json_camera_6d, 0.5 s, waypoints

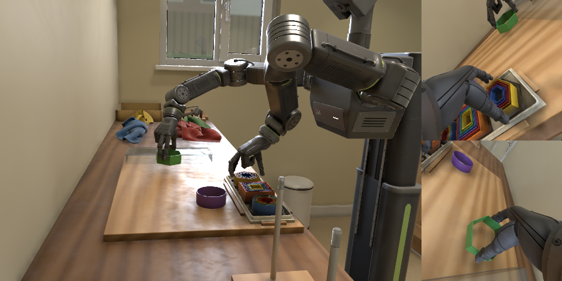R -140 40 1184, -4 97 23, -30 21 -93, 76, tips 12 -4 105, 20 85 106, 5 84 105, -8 33 50, -18 33 45. L 108 95 1056, -5 97 22, 99 1 16, 80, tips 12 7 104, 20 -85 106, 5 -86 105, -8 -34 51, -18 -33 46. Base. Camera 388, 4 -97 -22
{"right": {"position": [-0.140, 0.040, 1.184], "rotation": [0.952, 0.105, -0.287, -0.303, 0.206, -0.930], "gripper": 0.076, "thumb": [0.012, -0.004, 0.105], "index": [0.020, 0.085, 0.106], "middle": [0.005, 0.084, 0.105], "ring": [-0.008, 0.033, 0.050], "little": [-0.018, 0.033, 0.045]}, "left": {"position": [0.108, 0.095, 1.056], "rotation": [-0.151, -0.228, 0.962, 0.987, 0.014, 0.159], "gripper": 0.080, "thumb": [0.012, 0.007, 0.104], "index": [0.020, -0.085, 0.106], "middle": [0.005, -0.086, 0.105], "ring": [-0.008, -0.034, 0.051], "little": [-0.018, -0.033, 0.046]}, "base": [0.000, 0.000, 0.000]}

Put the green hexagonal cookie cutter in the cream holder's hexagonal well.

{"right": {"position": [-0.050, 0.030, 1.133], "rotation": [0.950, 0.102, -0.296, -0.311, 0.199, -0.929], "gripper": 0.062, "thumb": [0.013, 0.008, 0.107], "index": [0.019, 0.079, 0.107], "middle": [0.005, 0.080, 0.106], "ring": [-0.008, 0.034, 0.048], "little": [-0.018, 0.034, 0.044]}, "left": {"position": [0.065, 0.075, 0.995], "rotation": [0.049, -0.221, 0.974, 0.998, 0.056, -0.038], "gripper": 0.080, "thumb": [0.012, 0.010, 0.103], "index": [0.020, -0.089, 0.105], "middle": [0.005, -0.090, 0.105], "ring": [-0.008, -0.034, 0.055], "little": [-0.018, -0.033, 0.050]}, "base": [0.000, 0.001, 0.000]}
